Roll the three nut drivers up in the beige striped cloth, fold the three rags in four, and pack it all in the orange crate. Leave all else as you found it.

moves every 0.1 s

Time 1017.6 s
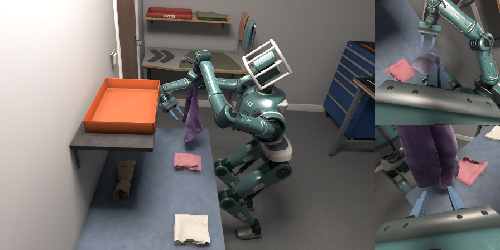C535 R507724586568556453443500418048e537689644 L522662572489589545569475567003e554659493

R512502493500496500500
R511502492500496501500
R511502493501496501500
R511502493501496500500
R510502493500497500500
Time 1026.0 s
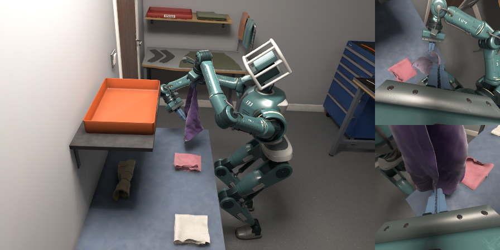C535 R514723583563563455442500419002e539683654 L522661569486589543568477570003e555658492

R498492508503511506500 L498498490497497502500
R499491508503510505500 L498498490498497502500
R499491508504510505500 L498499490498497502500
R498491508504511506500 L498500490498497501500
R499490508503511506500 L498499491498497501500
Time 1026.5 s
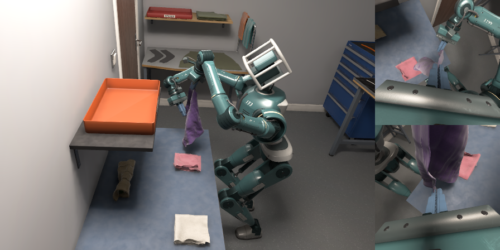C535 R513719588545573448427497432002e544675666 L521661563481590538565483574003e557657489

R499490508503510506500 L498499491498497502500
R499489507503510505500 L498500491497497502500
R498489507504510505500 L498501491497497502500
R498490507504510506500 L498501491498497502500
R499489507503511506500e514483512 L498501491498498502500
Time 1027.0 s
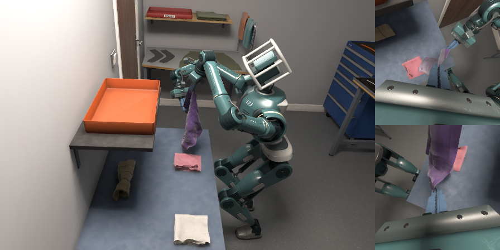C535 R512713592526580446415493447002e551668675 L520661559475591533561488579003e559657487

R500488506503511506500 L498501492498498502500
R499488506504510506500 L498501491498497502500
R499487506504510506500 L498501488498497502500
R499484506505510506500 L498501486498497502500
R500482505505510507500 L498502485498497503500
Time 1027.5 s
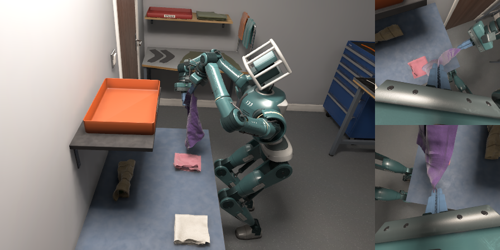C535 R512706595506586450408485464002e558659680 L518661553470591528557494582003e561658484

R500482505505509507500 L497503484498497503500
R500481505505509507500 L497504485497497502500
R500480505505510507500 L496504485497497502500
R500480504505510507500 L497505486498498503500
R500479503505510507500e514478494 L497506486498498503500e508502489
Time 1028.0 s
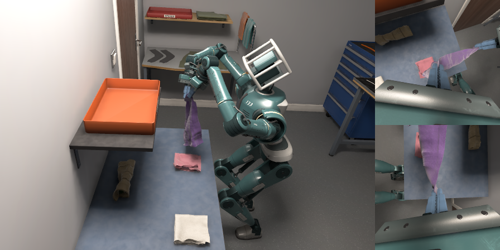C535 R512695598485590459405475480002e566649680 L517664544464590522553500585003e563660479

R500478502505510507500 L497506487498497503500
R501478501506509507500 L497506488498497503500
R501478500506509506500 L496507489498497503500
R500478500505510507500 L496507490498497503500
R500478499505510507500 L497507491498497502500
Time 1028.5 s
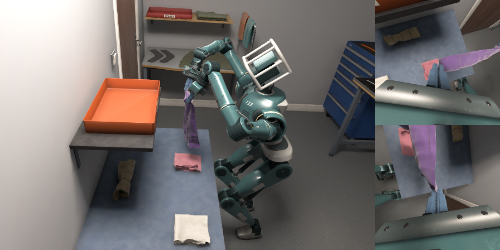C535 R512682598467590473407464495002e573638675 L514667538457589517548506588003e566661474

R501478498505510507500 L497506492498497502500
R500479497505509507500 L497506493498497503500
R500481497504509507500e513483483 L497506494498498503500
R500488498503506504500 L498504496
hold
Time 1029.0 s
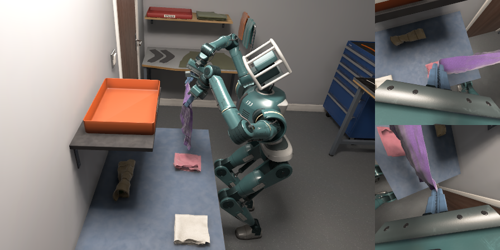C535 R512672597453587487412453506002e579630667 L513670534453587512544511589003e568663471

hold
hold
hold
hold
hold
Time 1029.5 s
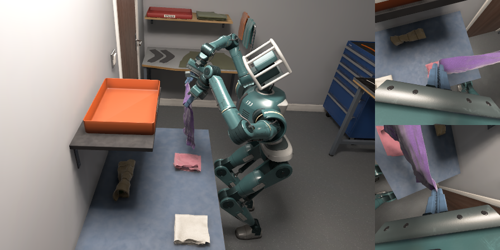C535 R512672597453587487412453506002e579630667 L513670534453587512544511589003e568663471

hold
hold
hold
hold
hold
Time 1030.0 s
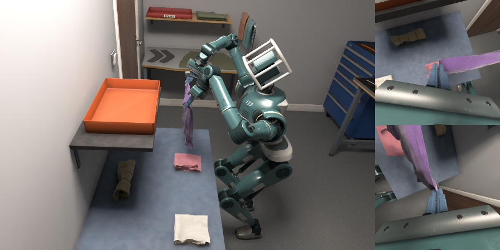C535 R512672597453587487412453506002e579630667 L513670534453587512544511589003e568663471

hold
hold
hold
hold
hold
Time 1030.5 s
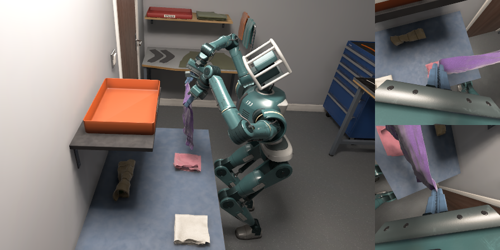C535 R512672597453587487412453506002e579630667 L513670534453587512544511589003e568663471

hold
hold
hold
hold
hold
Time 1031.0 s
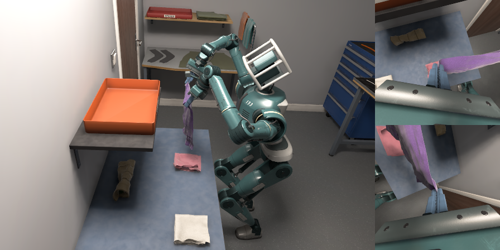C535 R512672597453587487412453506002e579630667 L513670534453587512544511589003e568663471

hold
hold
hold
hold
hold
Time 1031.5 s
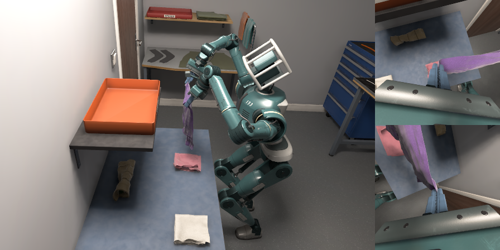C535 R512672597453587487412453506002e579630667 L513670534453587512544511589003e568663471

hold
hold
hold
R494503501500500503500 L493503500500498503500
R487507501500501505500e494505502 L487507501501496506500
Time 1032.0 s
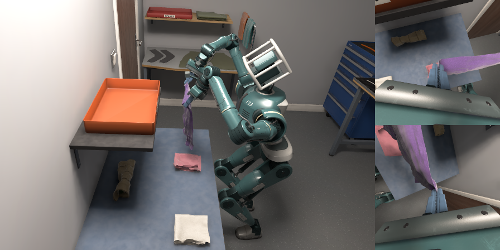C535 R510673597451586488413451506002e579630667 L511671534450586511541512590003e568663471

R485509501501501506500e489508503 L485510501501496507500
R485509501501500506500 L485509501501496507500
R485508501500501506500 L485508501501496507500
R485509501500501506500 L485509501501497507500
R485509501501501506500 L485509500501497507500
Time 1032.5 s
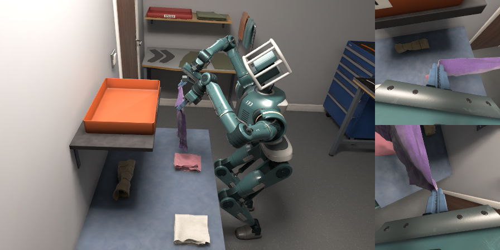C535 R502678598441580489419442506002e575633667 L502677535439578509533515593003e567667470

R485508501501501506500 L485509500501496507500
R485508502501501507500 L486508501501496507500
R485509502500500507500 L486508501501496507500
R485509501500500506500 L485509501501497507500
R486509501501501505500 L485509501501497507500
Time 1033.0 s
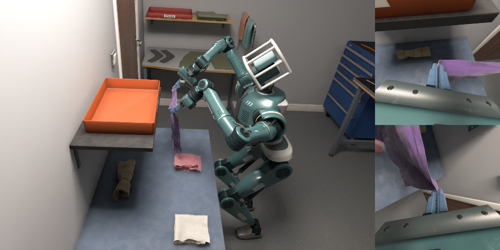C535 R493683599432573491427432506002e573634666 L494681536428569506524517596003e565671470

R488511501501501504500 L488511501501497505500
R490513502500501503500 L491513502501498504500
R491514503500500502500 L492514503501499503500
R492514502500500502500 L492515502501499503500
R492514502e490511504 L491515502501499504500
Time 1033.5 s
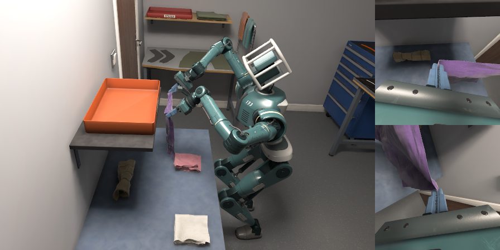C535 R488690600429570492430429507002e569635665 L489689537423564505519516597003e564675470

R491514502500500502500e489512504 L491514502501499504500
R490514503 L491514502502499503500
R491514502500500502500 L492514502502498503500
R488515501 L488515501
R484516500500500500500 L484516500501499500500
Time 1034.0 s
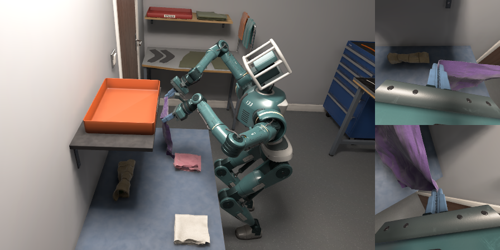C535 R482699601427568492432427507002e564641665 L483697538420560504516514598003e562680470

R482516500500500499500 L482517499501499499500
R482516500e486514497 L483516499501500498500
R483515500e484518500 L483516500501500499500
R483516500500500499500 L483516500501499499500
R482516500 L483516500501499499500
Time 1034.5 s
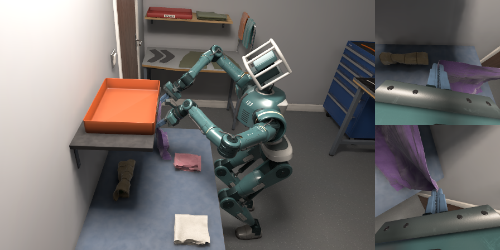C535 R472708601428569492430429507002e556648663 L473706537422562504515512598003e558683473

R482516499 L483516499501499499500
R483515499 L483516499501499499500
R483515500500500500500 L483516500501499499500
R482516500499500499500 L483516500501499499500
R482516500 L482517499501499499500
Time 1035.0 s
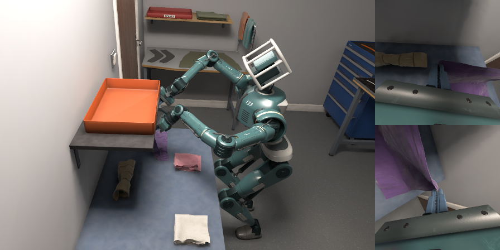C535 R462717601429570492429430507002e550656659 L463715537423564504513509599003e555687478

R482515499500499499500 L482516499501500498500
R481515500 L481515499501500498500
R480515500 L480514500501499498500
R480515499500500499500 L480515500501499497500
R480514499 L481515499501500497500
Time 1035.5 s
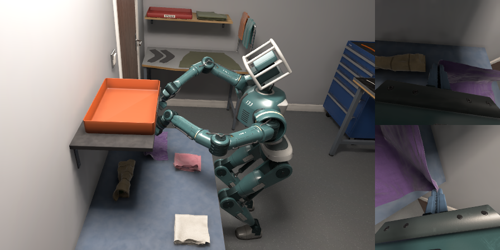C535 R451726600431572491428431506002e544665654 L452724537426568505513507599003e550691485

R480514499 L481515499501500498500
R479515500500500500500 L480515500501499498500
R479515500500500499500 L480515500500499498500
R479515500500500499500 L480515499500499498500
R480514500 L480515499501500497500
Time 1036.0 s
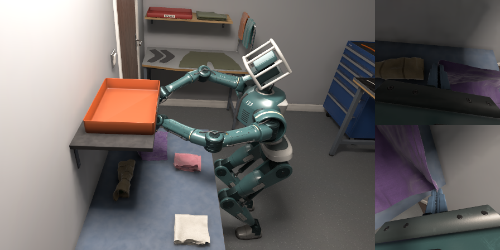C535 R440734600432573491426433506002e539676646 L441732537430571505512505599003e545694495

R480514499500500500500 L480515500501500497500
R481513500500500499500 L482513500501499498500
R488509500 L489508499
hold
hold
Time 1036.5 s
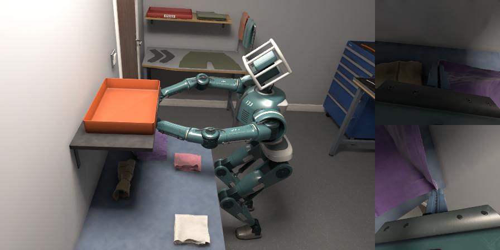C535 R434739600433574491426433506002e537686637 L435737537432573506512503599003e542697505

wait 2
L500500500
hold
R501499500 L501499500
R506493499 L506493499499501501500
R512486499 L512486498498501503500
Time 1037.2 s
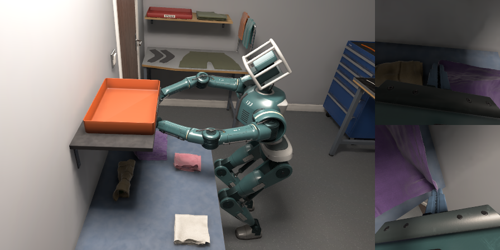C535 R436737600433574491426433506002e537684639 L436735537431572505512504599003e542696503

R515483499 L515483498499501503500
R516485498 L515484499499501503500
R517490499500500499500 L516489499498502502500
R519494500500500498500e506481512 L518495500498502501500
R520497501 L519497501498502500500
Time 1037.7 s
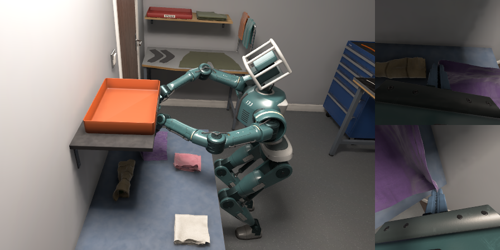C535 R445730599434575491425434506002e540673647 L446729536428569505515508599003e547693491

R519498500500500498500 L519497501498502500500
R519498500 L519497501498502500500
R519498500500500498500 L519499500498502499500
R520502501500499497500 L519502500498503498500
R520506501500499496500 L520506501497504497500
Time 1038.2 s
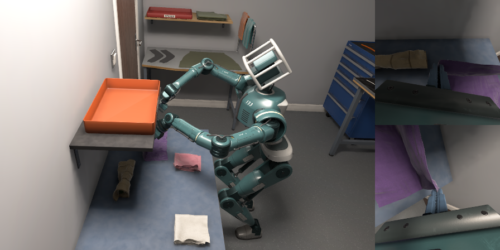C535 R456730600437577491422437506002e543666653 L457729536429570505520512597003e551692483

R519509500500500496500 L520509501497504496500
R519509500500500496500 L519509500497503496500
R520509500500499496500 L519509500497503496500
R519509501500499496500 L519509500497504496500
R517512500500500496500 L518511500497504495500
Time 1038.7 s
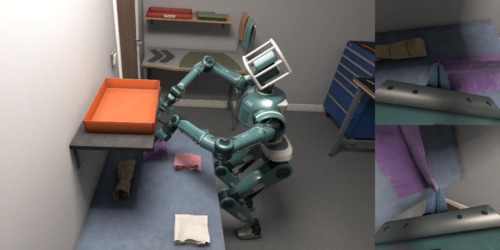C535 R467735600443581490418443505002e545664658 L468734536435575506528517595003e554692478

R516515500500500495500 L516515500497504494500
R515517500500500495500 L515517501498504494500
R515517500500499495500e500501501 L515517501498504494500
R515517500501499495500e500502501 L515517500497504494500
R514516500501500495500e498509504 L514517500497504494500
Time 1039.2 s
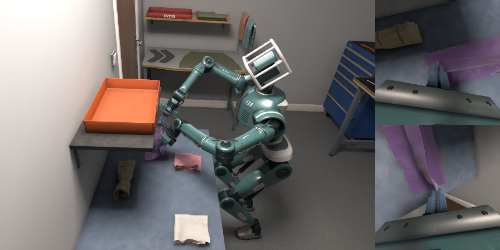C535 R474743600450586490414450504002e545666659 L475742536443582507536518592003e556693476

R511516500500500496500e497514507 L511516500498503495500
R508516501500499496500e497512505 L508515500499502495500
R507515500500499496500 L506515500499502495500
R506515500500500496500 L506516500499502496500
R506516500500500496500 L506516500500501496500
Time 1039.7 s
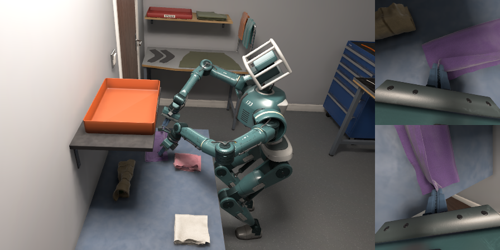C535 R480753600457590490410457503002e543672661 L480752537452587507542516589003e556696476

R505514501500500497500 L506514500500501496500
R503509501500500498500 L504508500
R501503500
L500500500
hold
R501500500
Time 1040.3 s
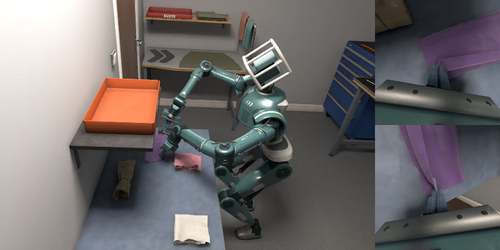C535 R481756600459591490409459503002e543674661 L482754536454589507543515589003e556697476

R503500500500500502500 L503500500499502501500
R506500501500500505500 L506500500497504502500
R508500501500500506500 L508500500497505503500
R508501500500501505500e502500506 L508500501497505503500
R508501500500501505500e501505507 L508500500497505503500
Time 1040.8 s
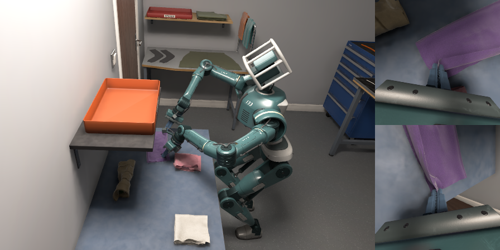C535 R484756600451587491413451504002e544672662 L485755537451587507549521584003e557697474

R508501500500501505500e501506507 L507500500497505503500
R508500500500500505500e501503505 L507500500497505503500
R507500500500500505500e501500503 L507501500498504503500
R504500500 L505500500499502502500
hold
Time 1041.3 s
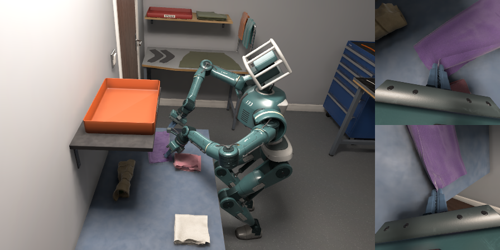C535 R488756600445583491417445505002e544674665 L488754537447584507553527580003e560697471

hold
hold
R500500500500500501500
hold
R500500500500500500522 L500501500500500500521
hold
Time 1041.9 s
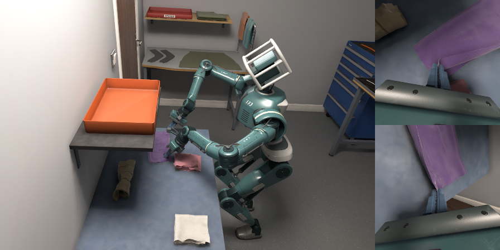C535 R488756600444582491417444505003e544674665 L488755537447584507553527580007e560697471

L500500500
hold
hold
hold
R505499500 L503498500
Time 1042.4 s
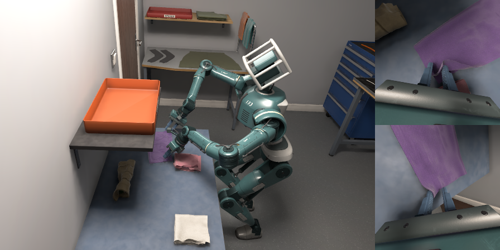C535 R488756600444582491417444505024e544674665 L488755537447584507553527580024e560697471

R513497500 L509495500
R516492501 L513491500
R515488501 L511488500
R512486500 L508486500e502489497
R509484500 L504484500e501489498
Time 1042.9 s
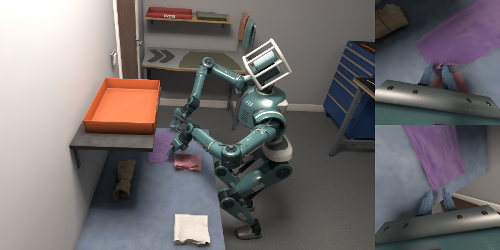C535 R495751600444582491417444505024e547670668 L494749537447584507553527580024e562694469

R507481502501497499503 L500485500500497497503
R505478506503491497500 L495488499502492493500
R504479512505488496500 L491492499503489490500
R505480515505486496500e516485516 L488495498504489489500
R505482516505486496504 L487498498504489490504
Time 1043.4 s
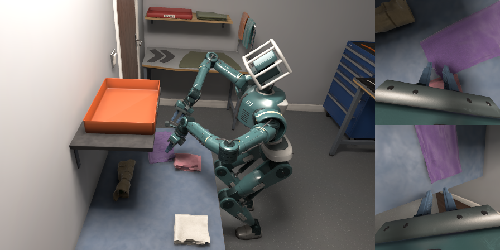C535 R498740605450586487415449487027e553662675 L491744536458591504545517588027e558690473

R505484518505486497500 L487499498503488490500
R505486520505486496500 L487499499503488489500
R505487522505486496500 L486500499503488489500
R504488522505486496504 L486501498504488490504
R504490523505486496500 L487501499504488490500
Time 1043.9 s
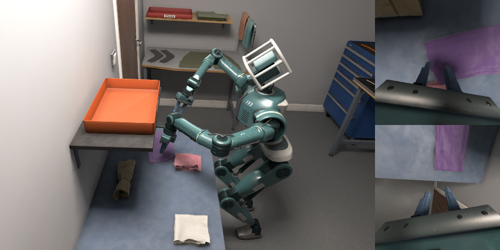C535 R501732616461590483419457460035e562661686 L483743535477597503526503597035e551690483

R504491523505486497503 L487501499503488490503
R504492524505486497500 L487502499503488490500
R504493525505486496500e512502512 L487502499503488490500
R504494525505486496500 L486501499503489490500
R503495520504489497500 L490500499503491492500
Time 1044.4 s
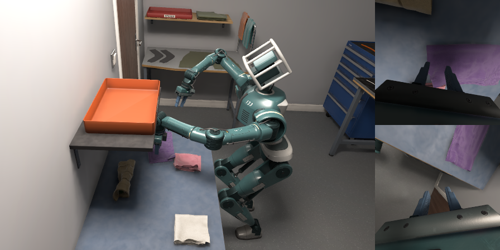C535 R503728629472594482430467437038e569663694 L476744535497600506503494600038e544691497

L495500500
R500500501501499500503 L499500499500499500503
hold
hold
L499500500
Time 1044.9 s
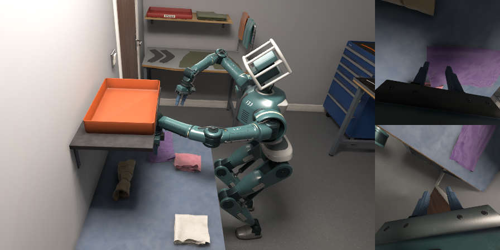C535 R504727632474595483433469433041e570664695 L475744535500600507499493600041e543691499

hold
hold
hold
R500504503501495499500 L505496495500493501500
R501508506503490498500 L510492489501487502503
R501508507503489498500 L512491487502485502500
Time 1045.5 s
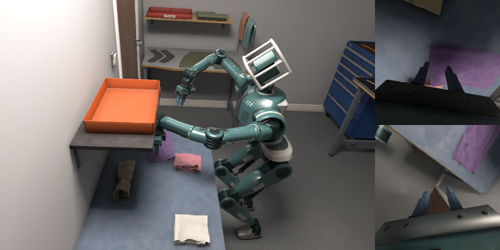C535 R504729633477596483437472427041e569665695 L477742533497600508489492599042e545690494

R501508507503489499500 L512492487502484502504
R501509507503489499500 L511494486501484502500
R501508507503488498500 L511495486501484502500
R500508507502488498500 L512496486502484503500
R500509507502489498500 L512496485502485503504
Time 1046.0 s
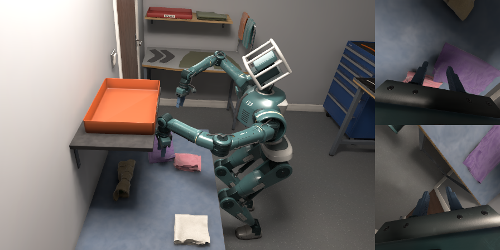C535 R504734637484597483455477414041e568668696 L483739525490599508460488591046e552689481

R501509507503489498500 L512497484501485502500
R501509506503489498500 L512498485501484502500
R501509507503489499500e498500498 L512498485502484502500
R501509507503488499500 L512498484502485502504
R500508507503488498500 L512499484501485502500e516497484
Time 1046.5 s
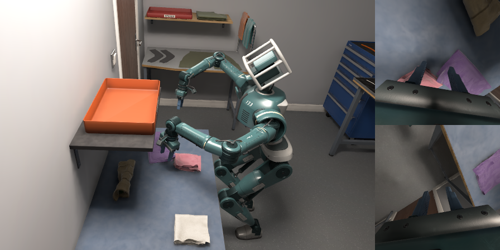C535 R505739640491598485474483405041e567670695 L490738516483598507435484574054e561689470

R500508507503489498500 L512500484501484502500e516496485
R501509507503489498500 L512500484501484502500
R501509507503489498500 L512500484501485503504
R501508507503489499500 L512500484501485503500
R500508507503488499500 L512500484502484502500
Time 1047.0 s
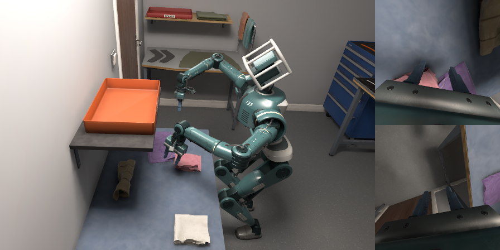C535 R505743644497599489495489401041e565672695 L496738507477597503417479551058e570689462

R500508508503488498500 L512500484502484502500
R501508507503490498500 L511501485501486502500
R501505504502494499500 L506501491500491501500
L502500497
hold
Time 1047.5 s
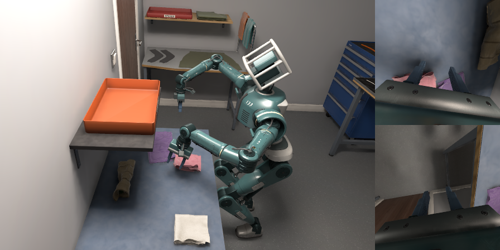C535 R505746647501600493510493401041e564674694 L501738501474597499409476533058e576689458

hold
R500500500
B502503500
B505508500
B508513500
B511518500
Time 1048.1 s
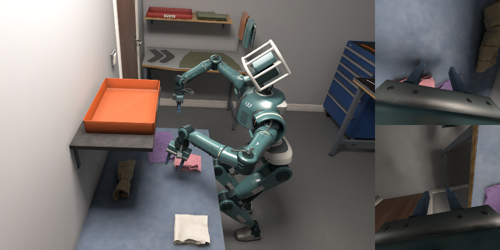C535 R503746643501600493510493401041e562674691 L498738497474597499409476533058e574689455

B514523499
B516527499
B518530500
B520533500
B521534499
